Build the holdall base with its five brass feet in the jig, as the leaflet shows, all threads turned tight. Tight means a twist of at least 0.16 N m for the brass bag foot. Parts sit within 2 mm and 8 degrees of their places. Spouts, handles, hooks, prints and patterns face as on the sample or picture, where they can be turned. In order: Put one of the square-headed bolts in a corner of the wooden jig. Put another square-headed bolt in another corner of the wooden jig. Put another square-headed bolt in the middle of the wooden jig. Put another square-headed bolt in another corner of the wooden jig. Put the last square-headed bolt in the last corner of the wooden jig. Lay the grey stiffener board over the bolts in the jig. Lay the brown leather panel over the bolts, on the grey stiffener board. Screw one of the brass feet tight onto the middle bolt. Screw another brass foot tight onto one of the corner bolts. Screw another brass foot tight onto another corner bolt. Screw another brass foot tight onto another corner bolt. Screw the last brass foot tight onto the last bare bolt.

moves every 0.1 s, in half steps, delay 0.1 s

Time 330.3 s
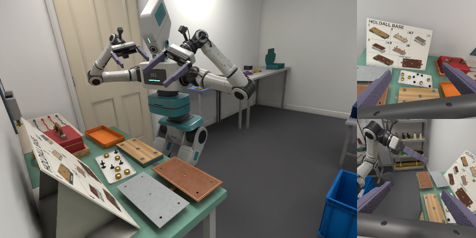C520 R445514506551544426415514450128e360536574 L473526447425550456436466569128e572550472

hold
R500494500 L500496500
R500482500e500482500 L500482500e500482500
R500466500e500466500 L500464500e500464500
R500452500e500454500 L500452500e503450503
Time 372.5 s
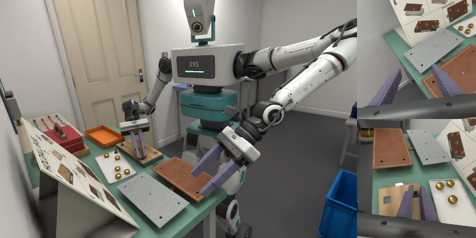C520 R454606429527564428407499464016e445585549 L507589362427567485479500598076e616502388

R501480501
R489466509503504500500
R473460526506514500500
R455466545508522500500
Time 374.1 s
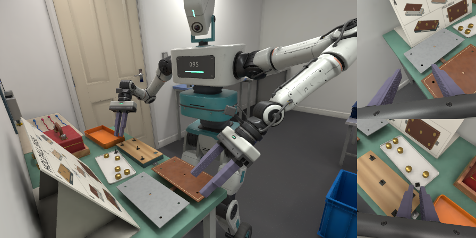C520 R420596466486580442403500524016e444573572 L507589362427567485479500598076e616502388

hold
hold
R497510489
R494520478
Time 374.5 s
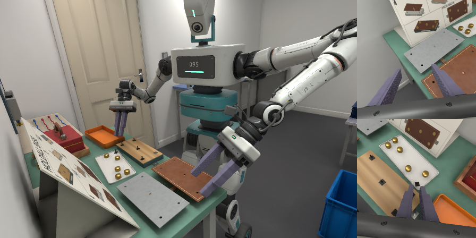C520 R420596466486581443403500524016e444573572 L507589362427567485479500598076e616502388

R487530464
R484540455501500501500
R487544461
R492542471
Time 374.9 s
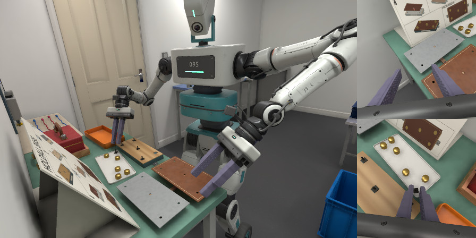C520 R417604458486581444403499524016e442575566 L507589362427567485479500598076e616502388

R495534485
R498526493
R499514499
R500504500
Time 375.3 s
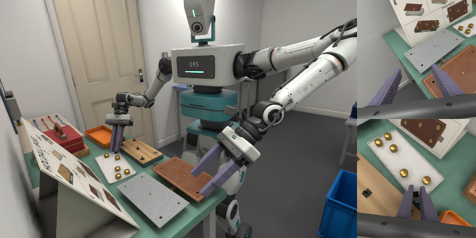C520 R416610455486581444403499524016e443578563 L507589362427567485479500598076e616502388

hold
hold
R500500500500500500484
hold
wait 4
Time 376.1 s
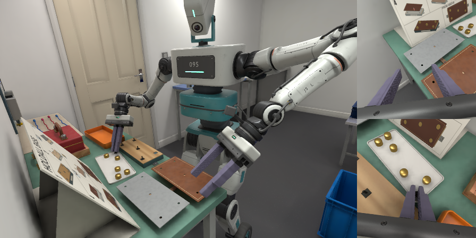C520 R416611455486581443403499524004e443578563 L507589362427567485479500598076e616502388

R500492500
R500476500
R508458497500498500500
R524442492501492499500
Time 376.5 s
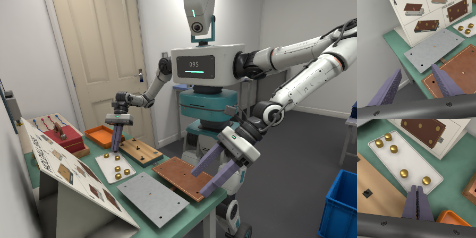C520 R416608455486581443403499524003e442578562 L507589362427567485479500598076e616502388

R548448487506482497500
R570474481508472497500e477500460
R584496475508466497500
R590502474508464494500
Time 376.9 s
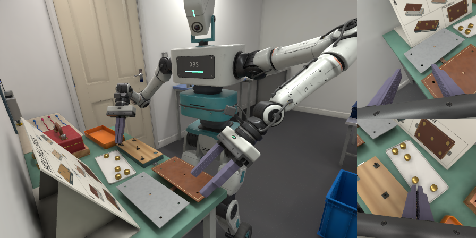C520 R425599452494583445401500511003e436576556 L507589362427567485479500598076e616502388

R591502476508464494500
R590502474510466495500
R588500476510466495500
R588500476510464495500e502514431
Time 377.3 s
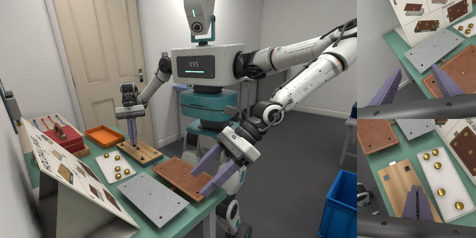C520 R445599446510587451401503485003e433578544 L507589362427567484479500598076e616502388

R586504479507466496500e509514432
R580510479507470496500e511512439
R560518485506478497500e511510459
R532526492503488497500e511510485
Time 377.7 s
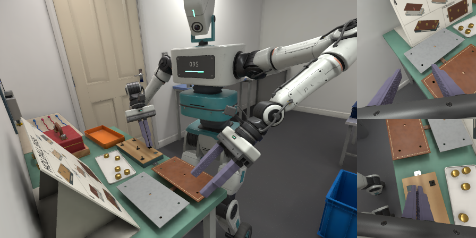C520 R463600441524589461408508461003e434580530 L507589362427567484479500598076e616502388

R511524497e510508504
R501512499500500500500
hold
R500500500
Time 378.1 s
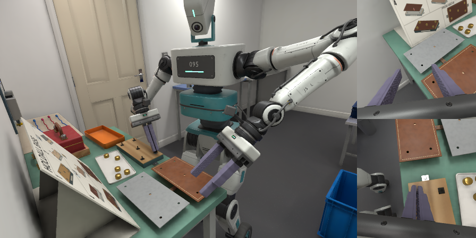C520 R468605440527589464410509457003e436582528 L507589362427567485479500598076e616502388

hold
R500504500
R501510501500498500500
R500512500
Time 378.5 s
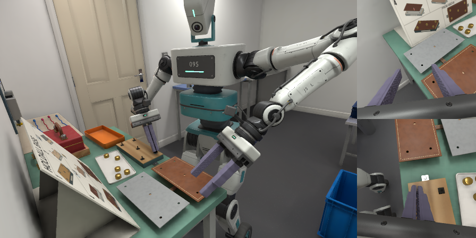C520 R468605440526589464410509457003e436582528 L507589362427567485479500598076e616502388

R498508496
R498504493497500500500
R500504494492500500500
R501502499484500502500
